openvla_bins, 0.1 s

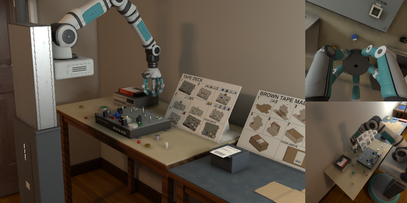R 0 -57 2281, 0 96 27, -8 -27 96, 52, tips 0 -34 146, 32 -11 147, 19 27 146, -21 28 146, -32 -10 146. Base. Camera 1484, 0 -96 -26

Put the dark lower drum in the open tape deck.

124 132 114 128 132 129 59 128 128 128 129 129 128 128 128 128 128 128 128 128 128 128 128 128 128
